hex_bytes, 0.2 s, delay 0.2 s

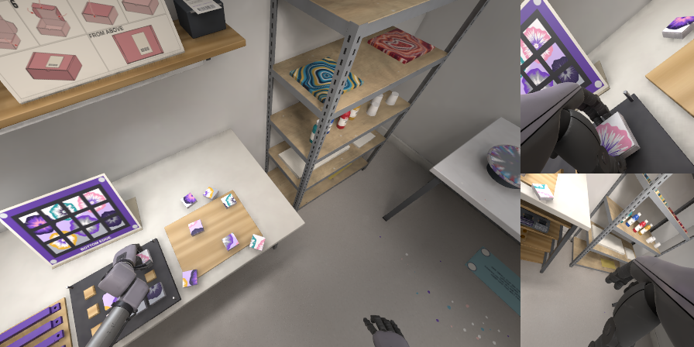R 323 774 -83, 16 99 -3, 3 3 100, 96, tips 15 -12 123, 26 105 124, 5 106 125, -16 106 122, -40 102 103. L -468 907 173, 0 100 -1, 54 0 -84, 50, tips 15 -14 124, 23 -79 125, 5 -79 125, -12 -43 56, -28 -40 51. Base. Camera 956, 0 85 53, 100 0 0

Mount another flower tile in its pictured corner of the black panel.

8008008008008008000008008008008008008008008008008008008008008008007FD7FA8428067F4800A267F6813801800800800800800800800800800800800800800800800
